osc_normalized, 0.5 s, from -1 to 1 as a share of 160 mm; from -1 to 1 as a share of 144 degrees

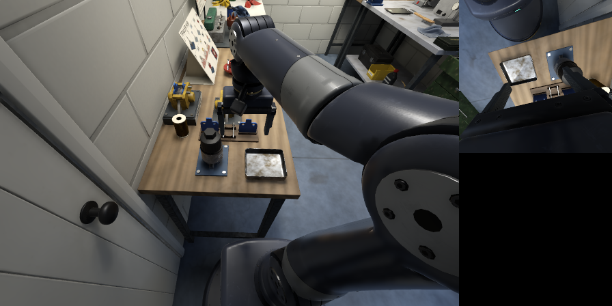R 382 111 239, 0 0 -100, 0 100 0, 110. Base. Camera 16 153 597, 62 0 -78, 0 -100 0

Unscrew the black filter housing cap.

[0.002, -0.017, 0.000, 0.001, 0.000, 0.000, -1.00, 0.000, 0.186, 0.000]
